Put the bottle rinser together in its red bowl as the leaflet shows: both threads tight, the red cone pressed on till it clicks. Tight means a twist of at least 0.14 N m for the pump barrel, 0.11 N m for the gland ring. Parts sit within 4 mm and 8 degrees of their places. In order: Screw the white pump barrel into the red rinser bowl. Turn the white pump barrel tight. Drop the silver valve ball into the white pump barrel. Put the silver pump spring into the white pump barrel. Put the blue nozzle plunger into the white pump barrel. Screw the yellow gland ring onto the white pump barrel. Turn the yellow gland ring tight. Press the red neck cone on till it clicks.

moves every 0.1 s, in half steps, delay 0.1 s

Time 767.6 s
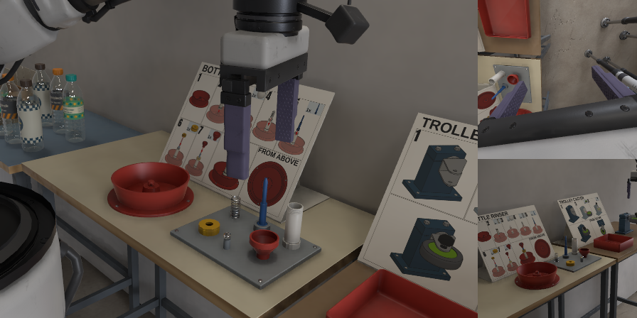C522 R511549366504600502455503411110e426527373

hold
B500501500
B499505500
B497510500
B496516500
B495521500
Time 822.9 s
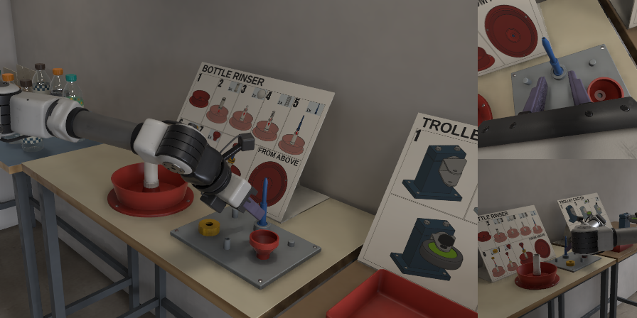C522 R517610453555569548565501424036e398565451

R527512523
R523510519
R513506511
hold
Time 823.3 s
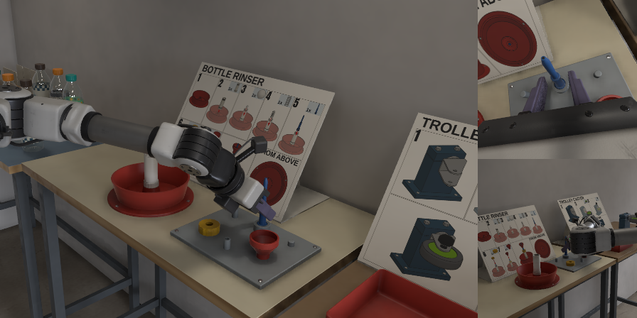C522 R522613458555569548565501424036e402567452

hold
R500498500500500500464
hold
hold
hold
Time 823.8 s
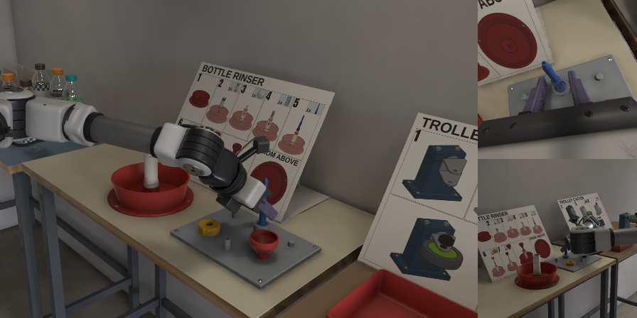C522 R522613458555569548565501424018e402567452

hold
hold
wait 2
R500484500
R500464500e498472502
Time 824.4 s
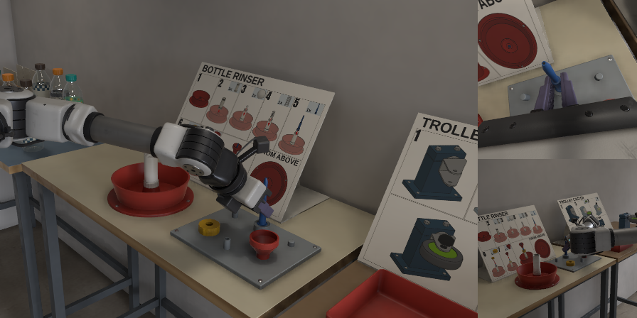C522 R522612458555569548565501424013e402566452

R494444504
R482434509498498500500
R461428524498492500500
R440430537500486500500
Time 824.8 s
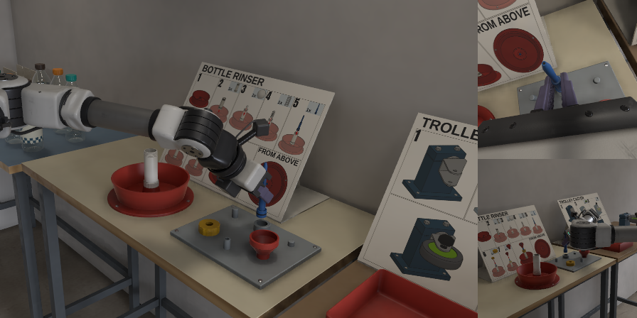C522 R518599460554569548567500426013e398558451

R427438548500480500500
R421446551500478500500
R417452551500478500500e435468482
R415456553500476500500
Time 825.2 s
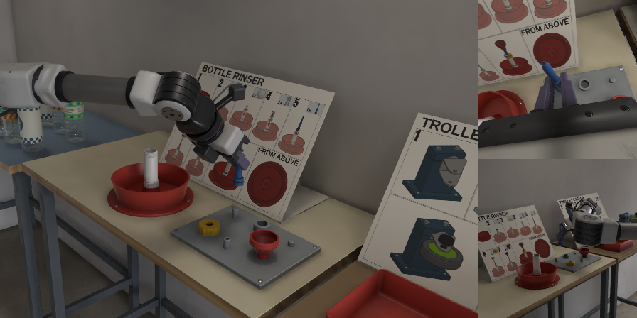C522 R504589468548569555576500435013e385552448

R413460555500476500500
R411466555500476502500
R411468555500478502500
R409472555500478500500
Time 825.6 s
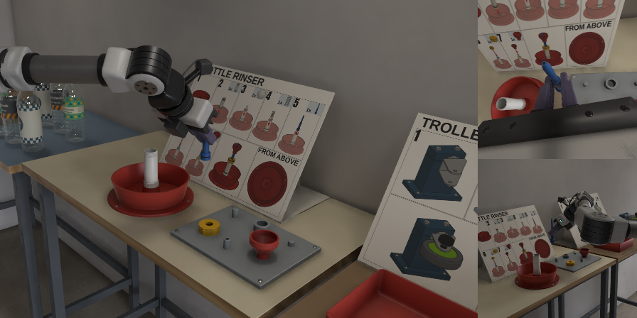C522 R484580480536569562586500449013e373548443

R409480555500478500500
R409486555500478500500
R417500551500482500500
R428512544500486500500e458508474
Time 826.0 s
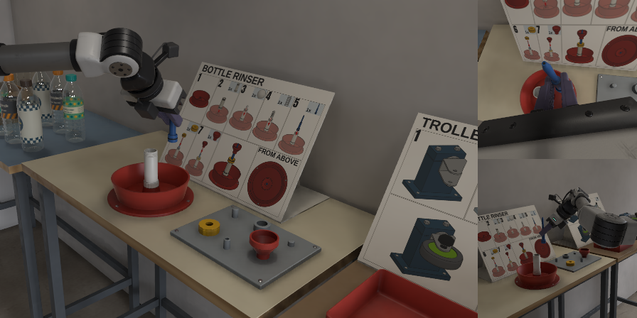C522 R468577490528569567592500461013e361549436

R454522529e471508482
R477524515
R492518504
hold
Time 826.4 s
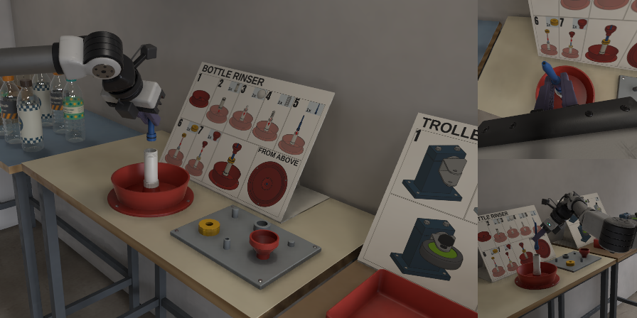C522 R459581495525569568594500465013e357551434

hold
hold
R500514500
R500528502
R500538500
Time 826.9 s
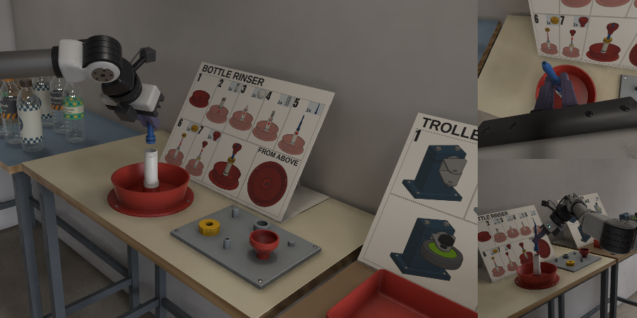C522 R459583495525569568594500465013e357552434

R500536500
R500536500
R500534500
R500522500
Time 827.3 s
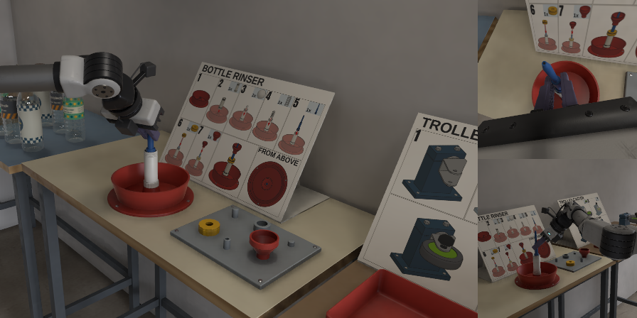C522 R459592495525569568594500465013e357556434

hold
R500502498500500502500
hold
hold
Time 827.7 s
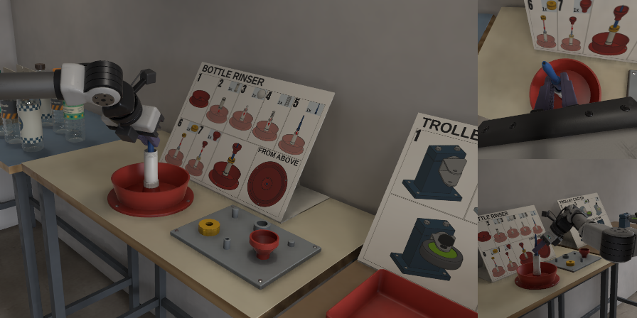C522 R459592495525569568594501465013e357557434

R500502500500500500521
hold
hold
hold
hold
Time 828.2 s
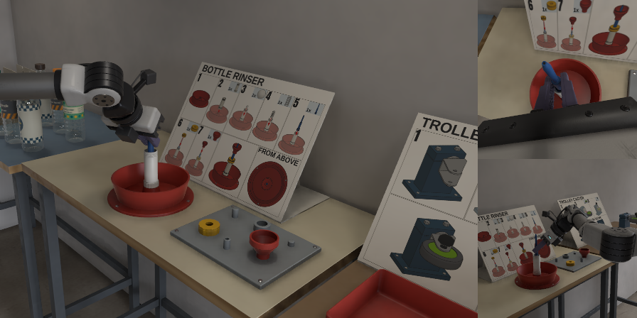C522 R459593495525569568594501465031e357557434

hold
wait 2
R495494484
R488490469
R485488451498500500500
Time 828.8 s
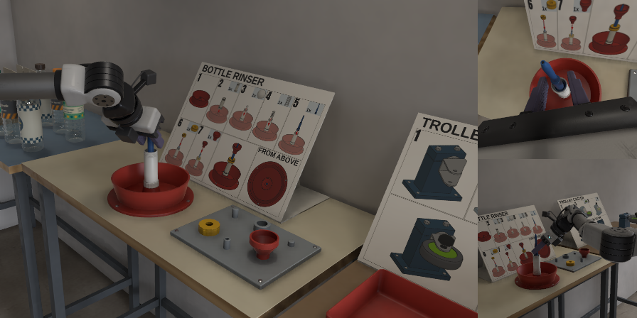C522 R459592493525569568594501465034e355556433

R489490439
R514496423490498503500
R539506416484494507526
R561516414478492509500e581470552
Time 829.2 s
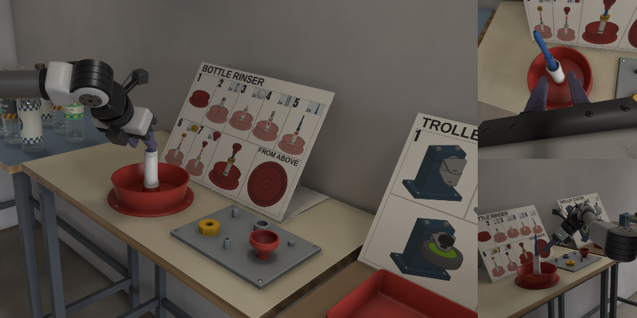C522 R459591480524572565594500466034e357554434

R572524418476490509500
R576528424474490507500
R578532428474492507500
R580536431474492507500
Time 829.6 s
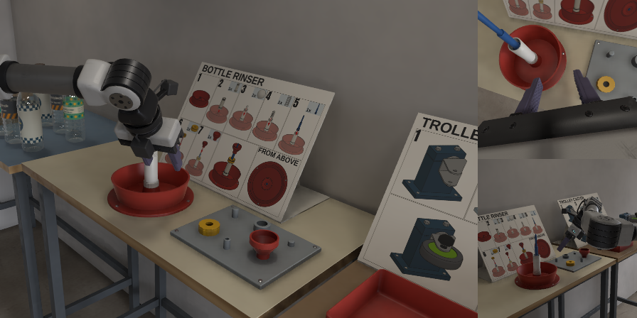C522 R474595464516583554596500472060e378551445

R581540435474492507500
R573546448478492505500
R560548461482494503500
R541542478488496501500
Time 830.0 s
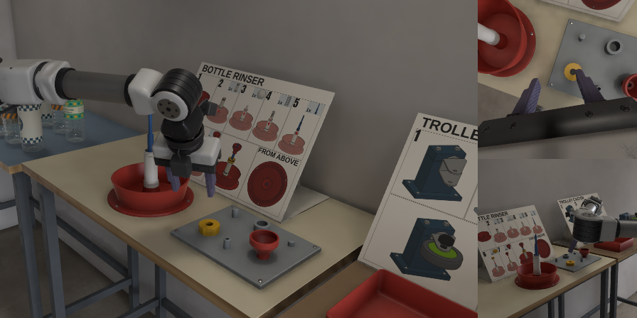C522 R491605451509592539598500478060e398554451

R522532491
R508518500
R502508500500500500500
hold
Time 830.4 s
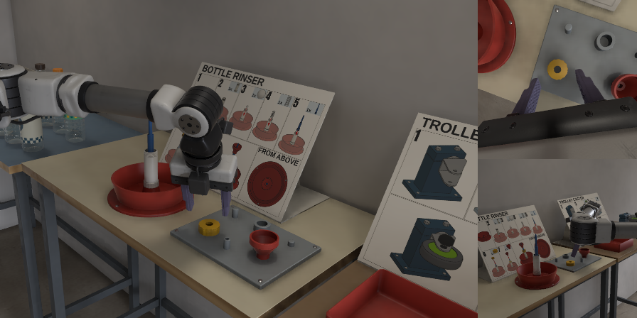C522 R493610450508593537598499479060e401557452

R500500500
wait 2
R500516506
R503534512
R503544514
